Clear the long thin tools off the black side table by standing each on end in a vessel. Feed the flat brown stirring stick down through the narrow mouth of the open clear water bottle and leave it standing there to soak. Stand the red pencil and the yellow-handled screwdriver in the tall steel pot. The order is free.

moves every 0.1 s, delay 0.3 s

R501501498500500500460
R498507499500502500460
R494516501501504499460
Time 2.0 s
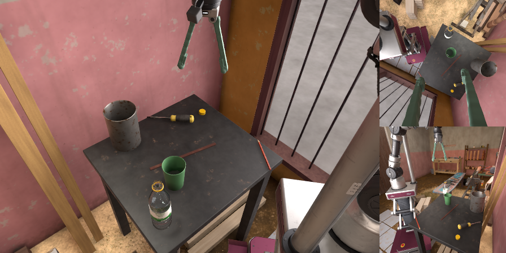C544 R507593405499600500401499517096e575527350

R490527503502507499460
R486537504502510499479
R484544505502512498500
R482548507503513498500
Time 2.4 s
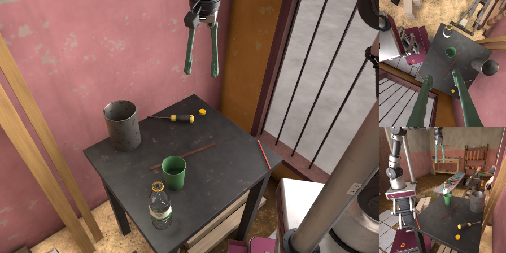C544 R505600407500600501403500523040e573528351

R482550506503513498500
R483549506503513499500
R483548506503513499500
R482550507503513499500
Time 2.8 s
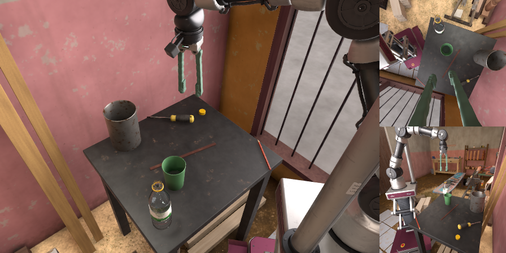C544 R498620410505600504409503541033e562534355

R482550507503513499500
R482548506503513499500
R483548506503513499500
R482550506503513499500
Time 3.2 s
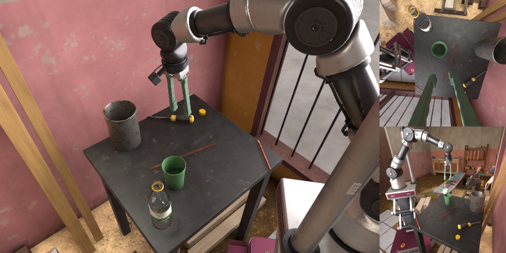C544 R491639413508600506417503556033e552541358

R483549507504513498500
R483548506504512498500
R483549506503512499500
R484548505503512500500
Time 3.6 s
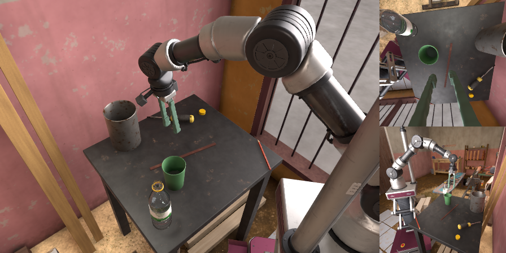C544 R482662417513599508432503574033e535559362

R487545505503511499500
R489543503502509499500
R492540502501506500500
R495535502501504501500
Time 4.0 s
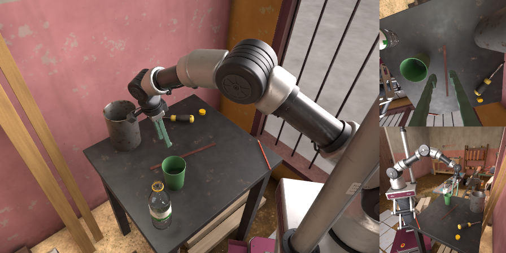C544 R476681420517598509445501584033e526573364

R497527501501503501500
R497521500501502500500
R498513500
hold
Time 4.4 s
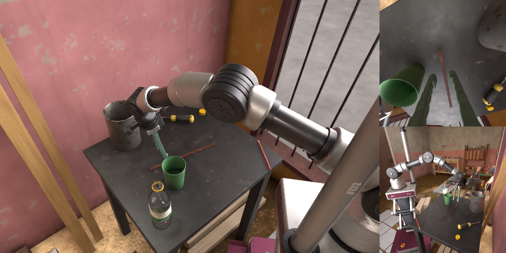C544 R473698422518598509454501589033e519591367

hold
hold
hold
hold
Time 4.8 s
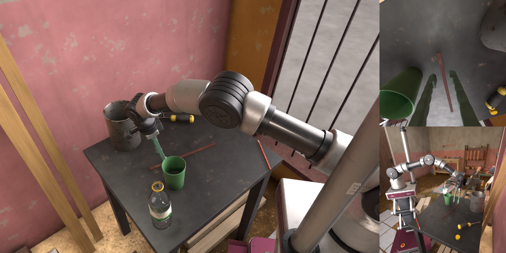C544 R472701422519598509454500589033e519593368

R501501498
R501501497
hold
R500501498
hold
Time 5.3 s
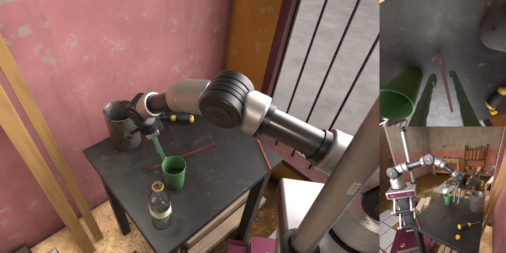C544 R472702422519598509454500589033e519593368

hold
R501506499
R501513499
R501521500
R501524500
